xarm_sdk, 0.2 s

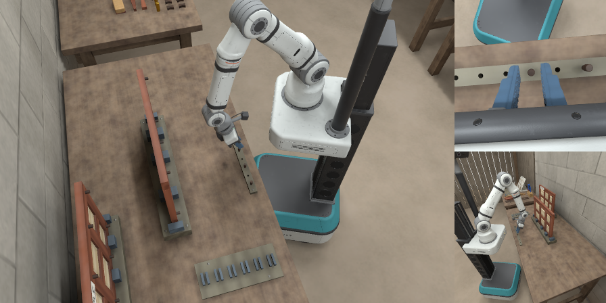R 282 205 74, -39 -18 -90, -42 91 0, 24. Base. Camera 177 1111 1334, 9 -56 -82, -99 -16 0
arm.set_servo_cartesian([282.3, 205.3, 74.0, -180.0, -25.2, -155.2])
arm.set_gripper_position(185)
base.move(0.0, 0.0, 0.0)

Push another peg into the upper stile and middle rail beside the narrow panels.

arm.set_servo_cartesian([282.3, 205.3, 71.4, -180.0, -25.1, -155.2])
